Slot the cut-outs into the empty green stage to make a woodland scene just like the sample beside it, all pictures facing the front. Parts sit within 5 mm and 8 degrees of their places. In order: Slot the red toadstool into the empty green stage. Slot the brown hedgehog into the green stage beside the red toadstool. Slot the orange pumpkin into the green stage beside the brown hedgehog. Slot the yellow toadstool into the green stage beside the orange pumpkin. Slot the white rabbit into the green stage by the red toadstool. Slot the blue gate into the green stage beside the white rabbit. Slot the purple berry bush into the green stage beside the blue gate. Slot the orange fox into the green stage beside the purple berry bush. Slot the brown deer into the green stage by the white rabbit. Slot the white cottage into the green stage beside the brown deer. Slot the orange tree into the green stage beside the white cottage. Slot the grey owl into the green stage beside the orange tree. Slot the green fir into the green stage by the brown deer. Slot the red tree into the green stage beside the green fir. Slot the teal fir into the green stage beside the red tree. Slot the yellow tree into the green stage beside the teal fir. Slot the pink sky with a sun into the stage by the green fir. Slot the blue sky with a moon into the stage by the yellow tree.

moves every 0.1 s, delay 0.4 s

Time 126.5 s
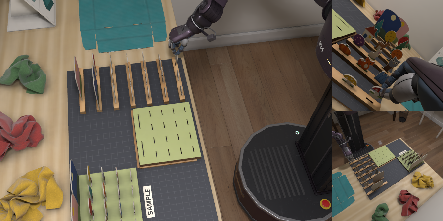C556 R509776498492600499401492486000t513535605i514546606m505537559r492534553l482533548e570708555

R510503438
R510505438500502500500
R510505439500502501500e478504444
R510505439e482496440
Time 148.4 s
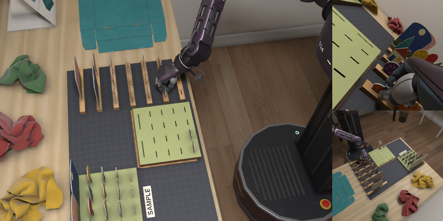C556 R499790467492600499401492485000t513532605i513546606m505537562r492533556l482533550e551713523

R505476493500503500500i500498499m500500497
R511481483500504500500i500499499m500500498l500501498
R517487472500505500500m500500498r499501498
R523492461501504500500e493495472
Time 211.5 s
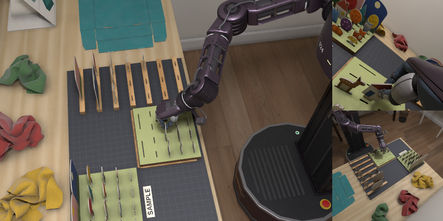C556 R498776421492600499400492498000t514532604i514544606m505537558r492534551l482534546e550724485

R504504500501496500500
R504505500
R502505500500498500500
R501506500
R501506500
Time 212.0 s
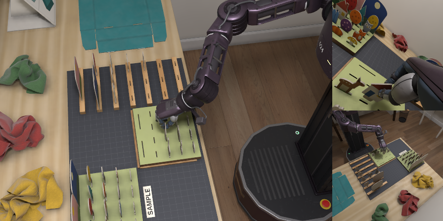C556 R499776421492600499400492497000t514532604i514544606m505537558r492534551l482534546e550724485

R501505500e500500499
R502504500
R501504499
R501504499
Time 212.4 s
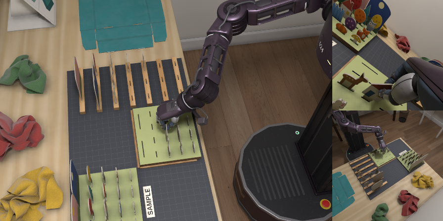C556 R499779421492600500401492493000t514532604i514544606m505537558r492534551l482534546e550725486

hold
hold
R499498499
R498492499
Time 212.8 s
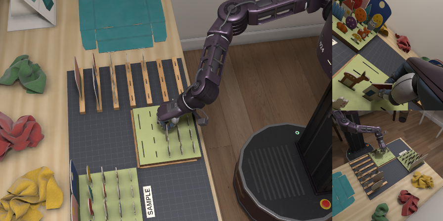C556 R499779421491600499401491493000t514533604i514543606m505537557r492534551l482534546e550725486

R498492499
hold
hold
hold
hold
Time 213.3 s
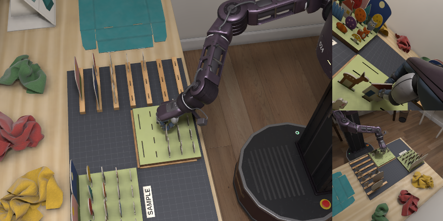C556 R499779421492600500401492493000t514532604i514544606m505537557r492534551l482534546e550724486

R502500500
R504501500
R504502500501500500500
R502503499
R501504499
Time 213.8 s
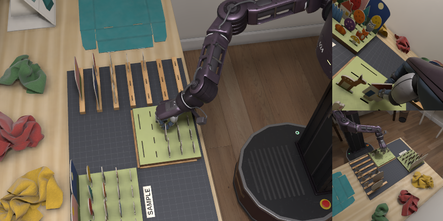C556 R498778421492600500401492493000t514532604i514544606m505537557r492534551l482534546e550724486

R501505499
R502505500
R501504500
R501502500
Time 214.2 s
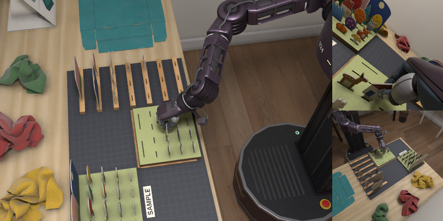C556 R499778421492600500401492493000t514532604i514544606m505537557r492534551l482534546e550724486

hold
R501500499
hold
hold
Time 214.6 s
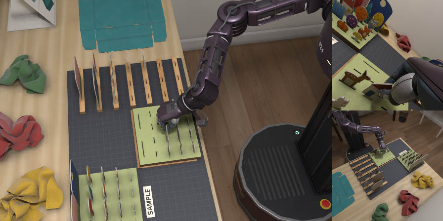C556 R499780421492600500401492493000t514532604i514544606m505537557r492534551l482534546e551725486

hold
R501503500
R501507500t500504499i500497499
Rt500501500i500499500
Rt500499500i500501500
Rt500497500i500503501
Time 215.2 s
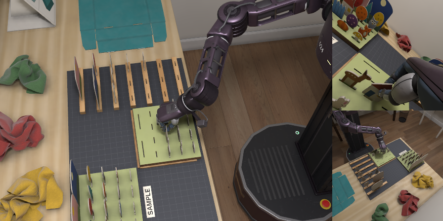C556 R499781421492600500401492493000t514532604i514544606m505537557r492534551l482534546e551725486

Rt500495500i499505500
R501500499t500492500i499510500m500500502r500500502l500500501
Rt499496500i499507499
Ri499505499m500500503l500500502
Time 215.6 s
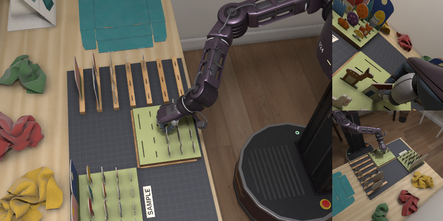C556 R499783421492600500401492493000t514531605i514545606m505537557r492534551l482534546e551727485

Rm500500504r500500502
Rm500500504
Rm500500505l500500501
R501501500m500501505r500500501l500500501
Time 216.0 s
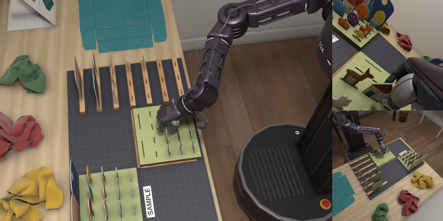C556 R499783421492600500401492493007t513525605i513552606m505537558r492534553l482534547e551727485

R501499500m500501505
R501490500l500499502
R500480500
R499471502500499500500m500500501e496482508
R498469506m500500499e495479510
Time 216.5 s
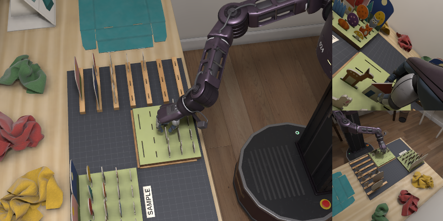C556 R499782421492600500401492493007t513525605i513553606m505536561r492534555l482534548e551726485

R493475518500498500500m500500498
R487485531500498500500
R480493544500498500500m500500498
R477496551500498500500
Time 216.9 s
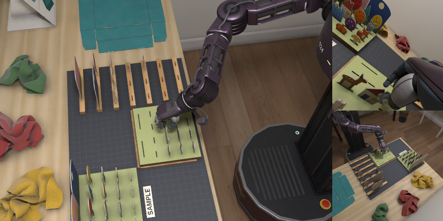C556 R499776421492600500401492493007t513525605i513553606m505537565r492534555l482533550e550723487

R476498554e501495542
R476498554500498500500
R475498555500498500500
R475498554500498500500
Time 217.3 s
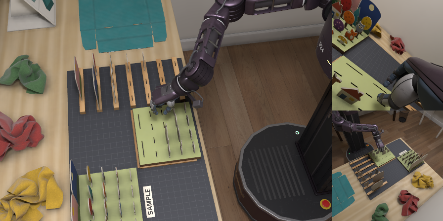C556 R494769432492600500401492491007t513525605i513553606m505537564r492534555l482533550e548718497

R475499554500498500500
R476498554500498500500
R476498554e507498522
R476498554500499500500e504497516
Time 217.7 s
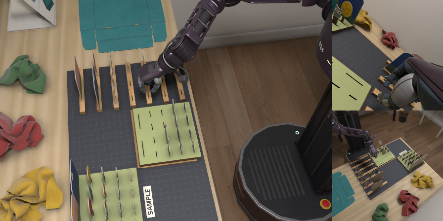C556 R484769453492600500401492488007t513525605i513553606m505537563r492534555l482533550e549717512

R477500552
R479503547
R485508534
R491513521
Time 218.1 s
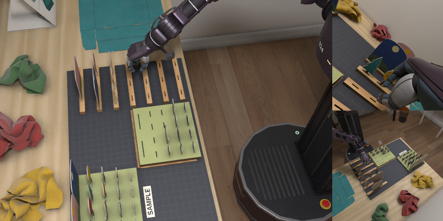C556 R474768474493600499401492485007t513525605i513553606m505537563r492534555l482533550e551717523

R496510509
hold
hold
hold
